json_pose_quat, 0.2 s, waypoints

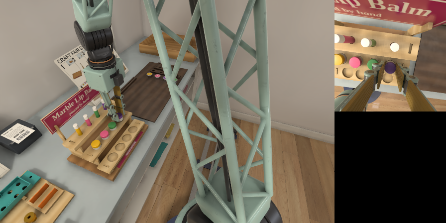R 592 14 928, 0 0 -100, 50 -87 0, 31. Base. Head -38 44. Camera 45 160 1443, 57 -44 -70, -61 -79 0
{"arm": {"position": [0.592, 0.014, 0.928], "rotation": [0.000, -0.966, -0.258, 0.001], "gripper": 0.031}, "base": [0.000, 0.000, 0.000], "head": [-0.661, 0.769]}

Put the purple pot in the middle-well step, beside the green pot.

{"arm": {"position": [0.592, 0.014, 0.922], "rotation": [0.000, -0.966, -0.258, -0.001], "gripper": 0.000}}
